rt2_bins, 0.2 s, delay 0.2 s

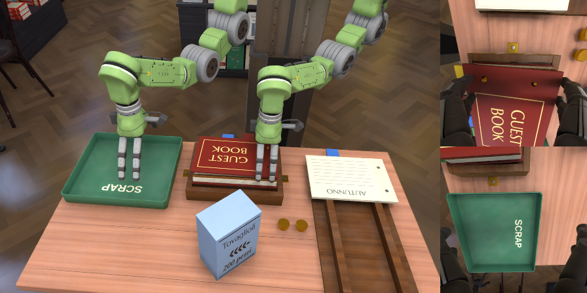R 495 -408 984, 0 0 -100, 100 4 0, 126, tips 19 -101 128, 18 102 129, -18 102 129, -18 -102 129. L 425 -65 934, -1 0 -100, 100 4 -1, 126, tips 18 83 141, 18 -77 144, -18 -76 144, -18 82 142. Base. Camera 1090 -114 1609, -71 -9 -69, -12 99 0

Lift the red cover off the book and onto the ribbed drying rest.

0 128 128 128 128 128 128 0 128 128 128 128 128 128 128 128 128 128 128 128 131 128 126 127 136 129 0 128 128 128 128 128 128 128 128 128 128 129 127 128 128 128
